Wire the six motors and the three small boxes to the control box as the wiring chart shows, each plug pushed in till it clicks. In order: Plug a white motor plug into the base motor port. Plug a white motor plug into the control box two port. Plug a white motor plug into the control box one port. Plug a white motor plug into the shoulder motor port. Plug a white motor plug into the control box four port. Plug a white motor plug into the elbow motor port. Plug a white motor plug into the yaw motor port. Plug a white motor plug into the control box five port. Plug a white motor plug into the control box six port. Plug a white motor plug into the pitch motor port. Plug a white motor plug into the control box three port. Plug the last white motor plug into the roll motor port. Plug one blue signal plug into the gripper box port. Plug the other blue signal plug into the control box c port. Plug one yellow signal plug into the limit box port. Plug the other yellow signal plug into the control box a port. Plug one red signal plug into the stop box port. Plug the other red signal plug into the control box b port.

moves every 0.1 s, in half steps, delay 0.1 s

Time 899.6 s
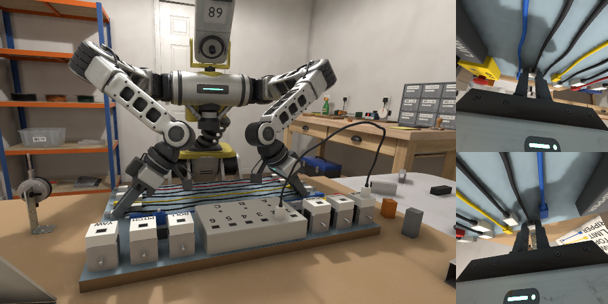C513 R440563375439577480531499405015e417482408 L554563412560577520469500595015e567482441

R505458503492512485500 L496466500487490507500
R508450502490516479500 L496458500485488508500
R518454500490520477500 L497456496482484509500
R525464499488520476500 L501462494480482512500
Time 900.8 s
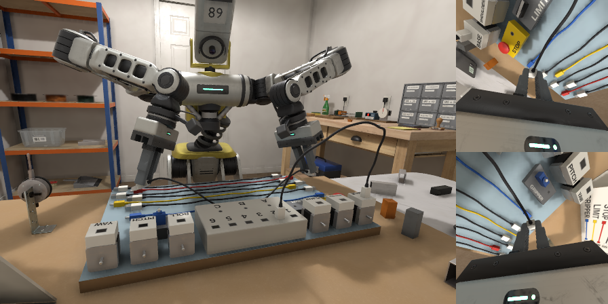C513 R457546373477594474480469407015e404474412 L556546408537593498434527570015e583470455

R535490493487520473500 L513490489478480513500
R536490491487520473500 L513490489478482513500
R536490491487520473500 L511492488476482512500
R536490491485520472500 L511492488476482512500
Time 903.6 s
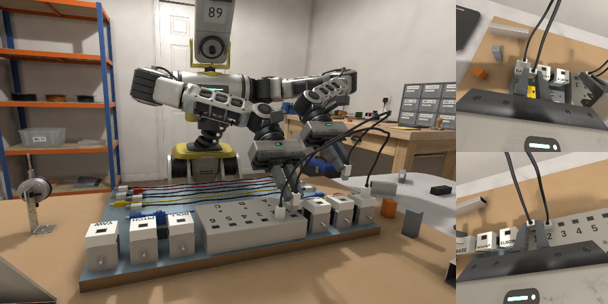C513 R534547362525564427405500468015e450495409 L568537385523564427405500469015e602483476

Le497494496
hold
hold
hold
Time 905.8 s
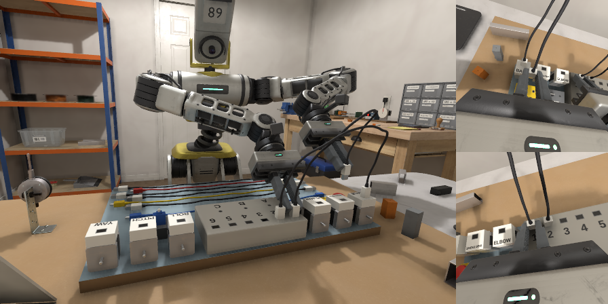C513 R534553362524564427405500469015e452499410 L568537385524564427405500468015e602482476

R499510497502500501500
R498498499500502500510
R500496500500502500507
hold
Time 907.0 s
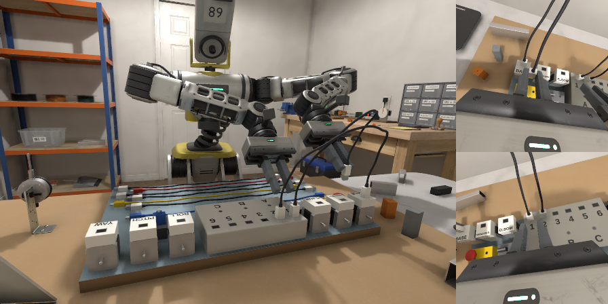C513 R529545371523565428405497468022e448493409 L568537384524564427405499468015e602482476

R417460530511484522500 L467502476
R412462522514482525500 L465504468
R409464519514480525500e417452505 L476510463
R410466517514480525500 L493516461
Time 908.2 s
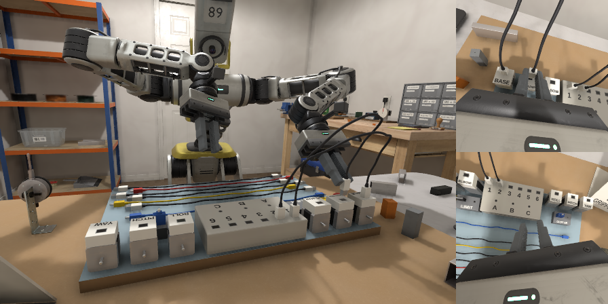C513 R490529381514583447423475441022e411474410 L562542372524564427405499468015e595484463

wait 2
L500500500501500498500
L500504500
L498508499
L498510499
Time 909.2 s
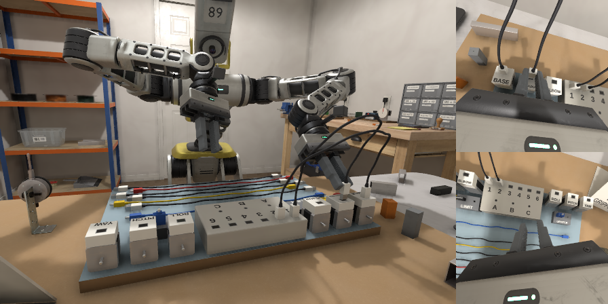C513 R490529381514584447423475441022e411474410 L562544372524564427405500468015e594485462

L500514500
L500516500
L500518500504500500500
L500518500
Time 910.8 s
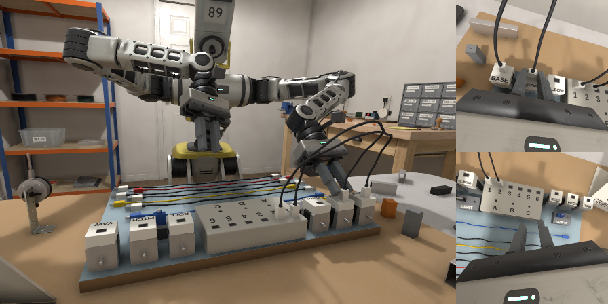C513 R490529381514584447423475441025e411474410 L562547372525564427405501468022e594487462

R495502502501498503500 L495490513e504486506
R490504502504496506500 L493482528
R486506502504492509500 L489474544505504498500
R483508503507490513500 L485472555512510495500
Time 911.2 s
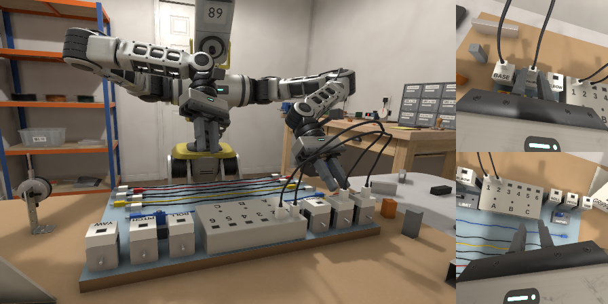C513 R489529381512585449426474439025e410474411 L561544376525564428405502469022e596484465

R476510503508488515500 L489480553519514489500
R472510502509486518500 L493492544524518488500
R470512501510484521500 L494500538527522487500
R471512503510484521500 L498502535530522486500e500470509
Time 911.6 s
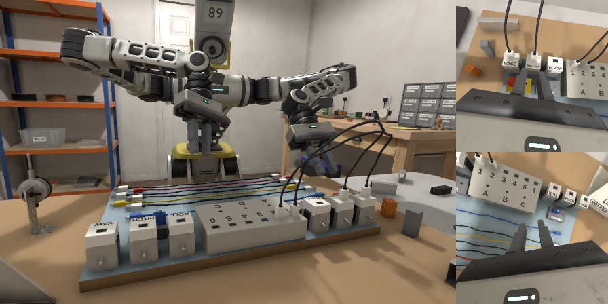C513 R484531382508588454434470431025e409474411 L558540386522571434403511479022e597480468

R470512505511486519500 L500504531530520486500
R469512504512486520500 L501504530527520487503
R470512502511484522500 L501504530527522487500
R470510501510484521500 L501502530528522485500
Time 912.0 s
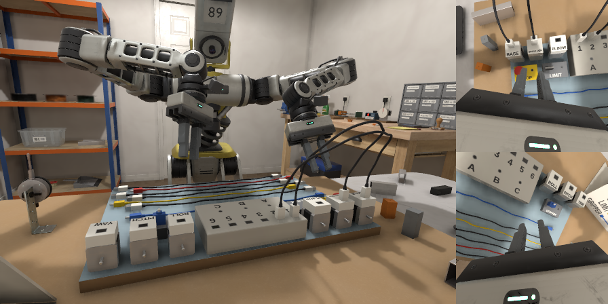C513 R477534382497593463450466420025e407473411 L558541394520583448403525501025e597474470

R470510502510484521500 L500502527528520485500
R470510502511484522500 L500504527529520488500
R471510503512484520500 L502504526529522488500
R472510502511484519500 L504504527528522485500
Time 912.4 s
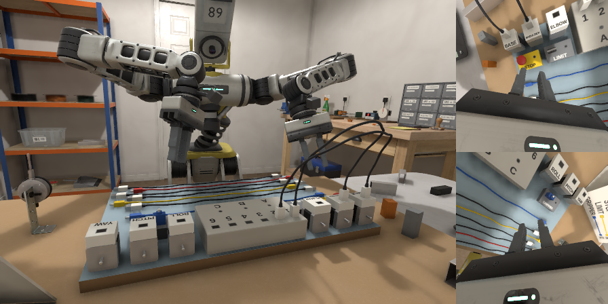C513 R470536383487594469466466412025e407473411 L558542400522591464408532523025e595471469

R470510502510484521500 L502504526528520485500
R470510502510484521500 L502502526527520487500
R472510502510486521500e507494499 L502502526527522487500
R472510502510486521500e507494499 L504502527528522485500
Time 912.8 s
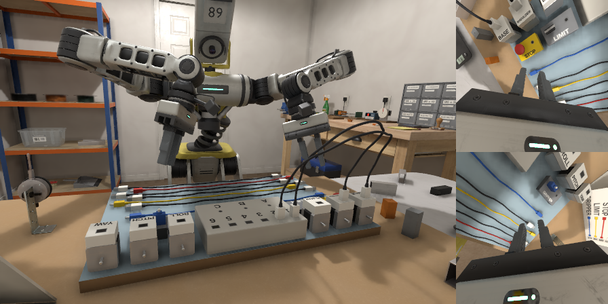C513 R464538383476593474482469407025e408473411 L559542406527594479417534545025e592469466

R470510502511484522500e505500498 L504504527528520485500
R470512502512484520500e503500499 L502504526527520487500
R472512502511484519500 L502504526527520487500
R472510502510484521500 L504504527528522485500
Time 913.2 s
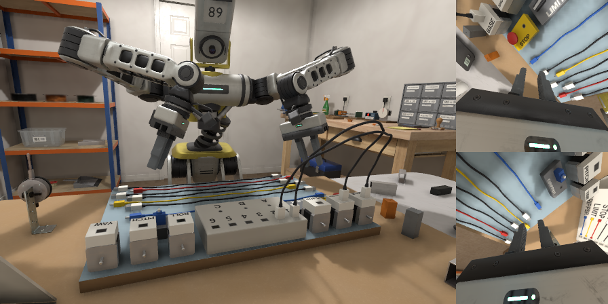C513 R458540384466591478496475403025e409473411 L559543411534594492428531562025e590468463

R472514502510484521500 L505506525528522485500
R472516502510484521500 L505506525527520487500
R473518500510484521500 L503508524527520487500
R475520501511484522500 L504510522527522487500e475498478
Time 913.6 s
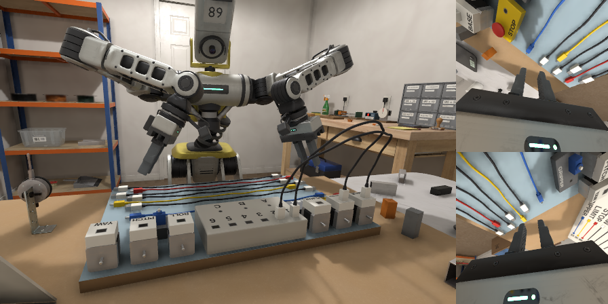C513 R452543384454587479511483402025e410474411 L560544417543590505442523578025e586468459

R482526500511486519500 L504518518528522485500
R488530501509486518500 L503524515527520487500
R493532501510488516500 L503532511524518488500
R496532500507490513500 L504534505522518489500
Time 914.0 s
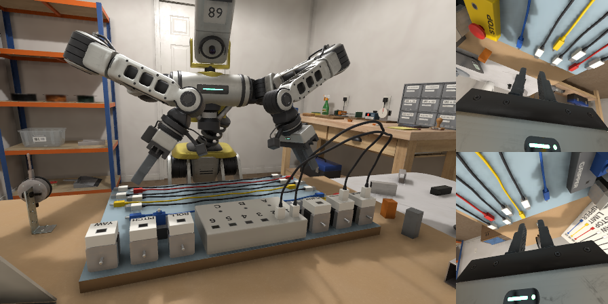C513 R447550384443580480526494404025e415477409 L561549421555582517459508591025e579470452

R498524499504492509500 L504530502518514491500
R500516500503494508500 L502520501512510495500
R500508500 L500510500
R500504500502498501500
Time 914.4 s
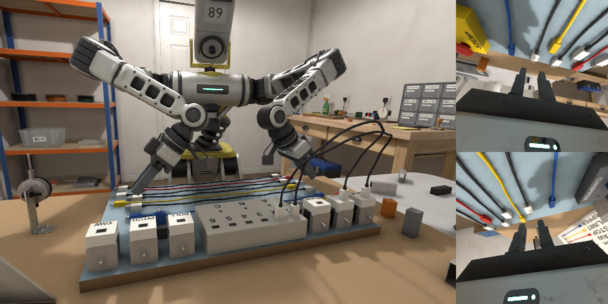C513 R447554384438576479531500405025e418480408 L562554422561576520469500595025e576474448

hold
hold
R502510501 L500512500
R502522501 L500524500
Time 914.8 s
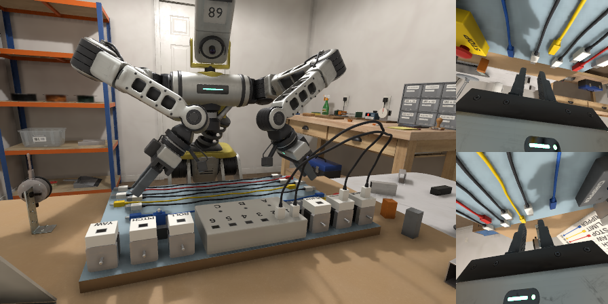C513 R447555384438576480532500405025e418480408 L562554422561577520469500595025e576474448

R502530501501502498500 L498530499
R502530501 L498530499
R500528500 L500528500
R500522500 L500524500
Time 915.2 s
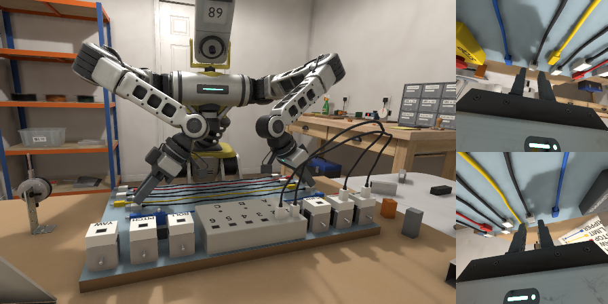C513 R447561384439577481531500405025e419484407 L561561422561577520469500595025e575478446

R500514500 L500514500
hold
hold
R500498500500500500475 L500500500500500500475
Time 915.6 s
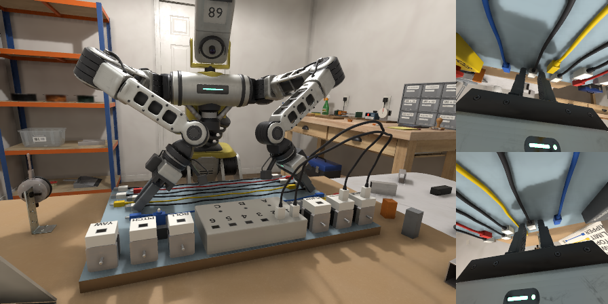C513 R447564384439577480531500405025e420485407 L561564422561577520469500595025e575479446

hold
R500500500
hold
hold
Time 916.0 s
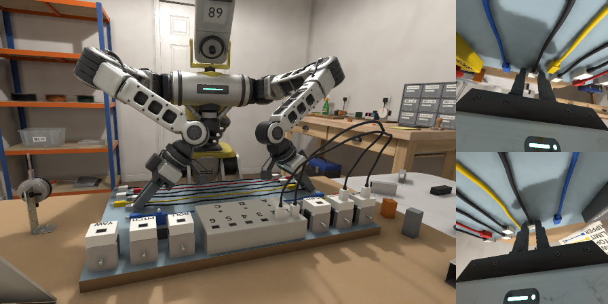C513 R447564384439577480531500405015e420485407 L561563422561577521468500595015e575479446

L500500500
R500498500 L499498502498498499500
R502488501497502496500 L497488501495496502500
R504476502496506491500 L498474499491494504500
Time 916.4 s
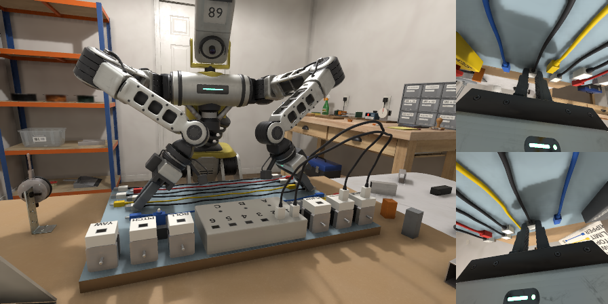C513 R448563384439577480531500405015e420485407 L561563422561577520468501595015e575479446

R504460502492512485500 L496460498485488508500
R508450502489516481500 L493450496481484511500
R514452498488520476500 L495454493478482511500
R519464494486520475500 L497464487476480512500
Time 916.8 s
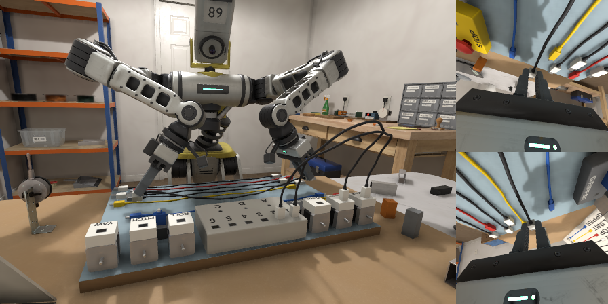C513 R449554384447583480521490403015e414480408 L560554421554583516459510590015e579474450

R522474489486520475500 L500474482473478513500
R524480488487522473500 L501478480473478513500e524484528
R525484486487522473500 L502484479475480514500e522486527
R525486486487520473500 L502486479475480514500
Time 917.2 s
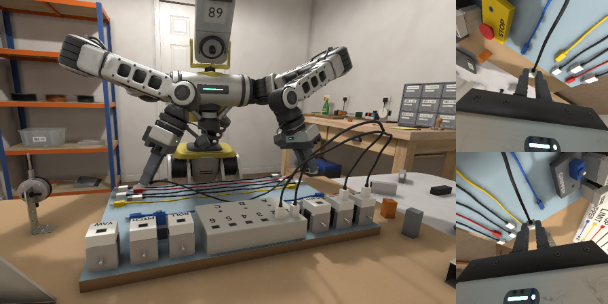C513 R454548382462590479501478402015e409478410 L560548417544590506443522579015e585470457

R526486484487520473500 L502486479473480513500
R526486484487520473500 L502488479473480513500
R525490486487522473500 L502490479472478515500
R525490486487522473500e488494505 L503490477472478515500
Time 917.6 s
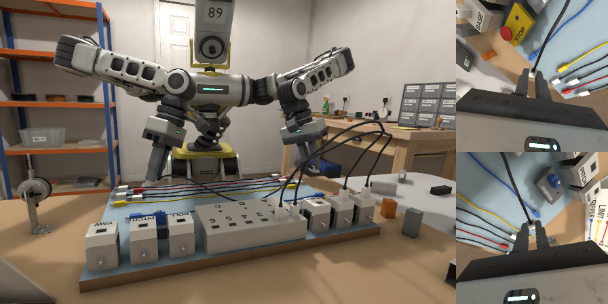C513 R460545379477594475481470407015e405478411 L561546412534594494429530564015e590469463

R526490484484520474500e488494505 L503488477473480513500
R524490483484520474500e487504504 L503490477473480513500
R524490483487522473500 L505490478473480513500
R524488483487522473500 L505490478473480513500
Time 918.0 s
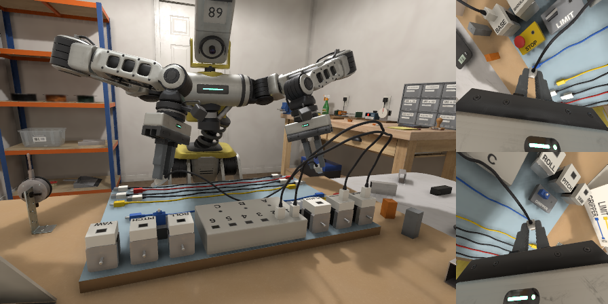C513 R465543375491594467459467415015e402478412 L562543407527594479417534544015e594470468

R524490483487520473500 L505490478473478513500
R524490483487520473500 L503490477475478514500
R526490484487520473500 L501490476475480514500
R529490483484520474500 L503490477473480513500
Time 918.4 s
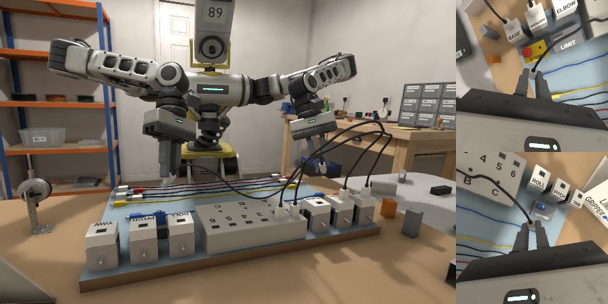C513 R472541371506590457437470428015e399480413 L562541402521590462407531521015e598472473

R530490482484522474500 L503488477473480513500
R530490482487522473500 L500488473473480513500
R531490482487520473500 L499488470473478513500
R536490482487520473500 L497490471473478513500
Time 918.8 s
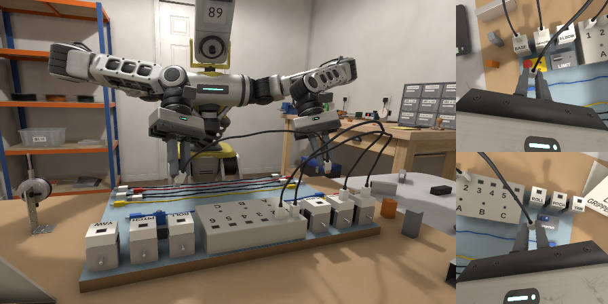C513 R477539368515584447423476441015e400482412 L563538397520584449403524502015e600474475

R540492483487520473500 L491488469473480513500
R545494483484522474500 L487490464473480513500e491506482
R560502484486522475500 L474492455473480513500e482506466
R575508485488520476500 L461496449475480514500e475512453
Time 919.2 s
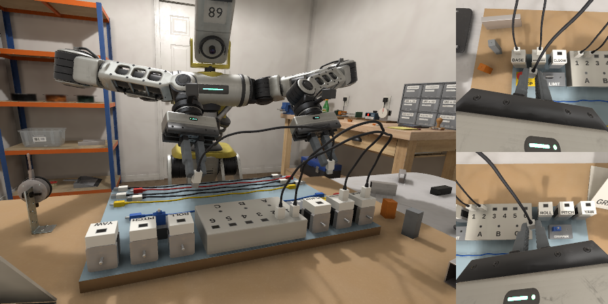C513 R489538364522573435410490458015e407486409 L559536388522573435403511480015e598477471

R584516485489516478500 L447502441478484511500e459514436
R584522485490512484500 L440508438482488509500e450514432
R569528479494508490500 L452514440487490507500
R549528474496506494500 L474520446492494503500
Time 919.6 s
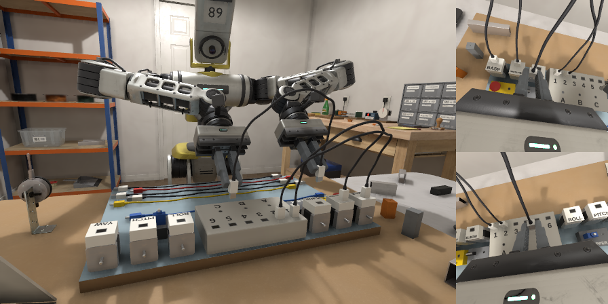C513 R505541361524566429406498467015e419491406 L549537376524566428405502470015e591479460

R529524470497502496500 L492520458
R513520471 L505518469497500501500
R505512482e509502500 L506512483
Re504494500
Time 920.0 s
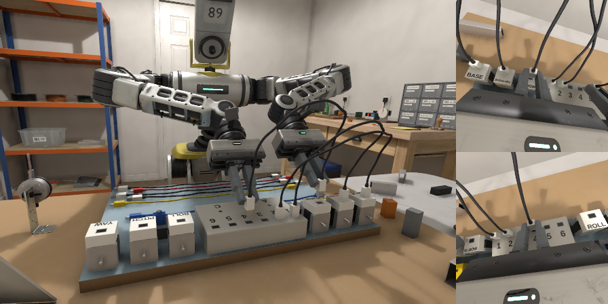C513 R511547354524564427405500469015e428496406 L548541367525564427405500468015e585483453

hold
hold
hold
hold
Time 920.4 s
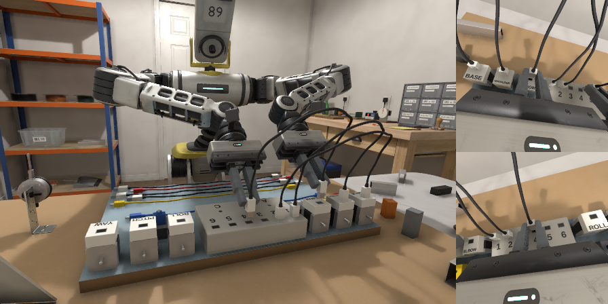C513 R511547354524564427405500469015e428495406 L548542367524564427405500468015e585483453

hold
hold
hold
hold
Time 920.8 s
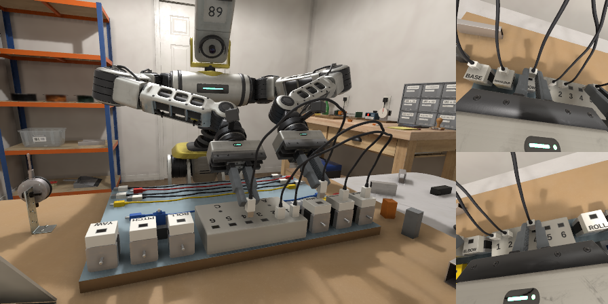C513 R511547354524564427405500469015e428495406 L548542367524564427405500468015e585483453

hold
R500504500 L500502500502500501500
R500508500 L500506500
R499512502 L498508499503500499500
